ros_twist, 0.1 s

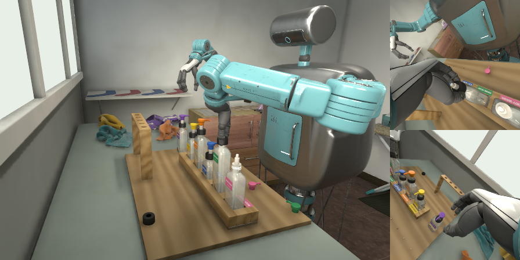R 391 -342 312, -6 19 -98, 95 32 0, 44, tips 15 17 124, 24 77 125, 6 76 126. L 440 114 218, 0 -1 -100, 52 85 -1, 26, tips 17 -25 124, 24 -66 125, 6 -65 124. Base. Camera 749 745 447, -32 -90 -28, -94 33 2

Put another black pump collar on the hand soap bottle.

right_twist: {linear: {x: 0.000, y: 0.000, z: 0.000}, angular: {x: 0.00, y: 0.00, z: 0.00}}
right_gripper: {position: 0.044}
right_thumb: {thumb_x: 0.000, thumb_y: 0.000, thumb_z: 0.000}
right_index: {index_x: 0.000, index_y: 0.000, index_z: 0.000}
right_middle: {middle_x: 0.000, middle_y: 0.000, middle_z: 0.000}
left_twist: {linear: {x: 0.000, y: 0.000, z: 0.000}, angular: {x: 0.02, y: 0.00, z: -1.66}}
left_gripper: {position: 0.011}
left_thumb: {thumb_x: 0.000, thumb_y: 0.000, thumb_z: 0.000}
left_index: {index_x: 0.000, index_y: 0.000, index_z: 0.000}
left_middle: {middle_x: 0.000, middle_y: 0.000, middle_z: 0.000}
cmd_vel: {linear: {x: 0.000, y: 0.000}, angular: {z: 0.00}}
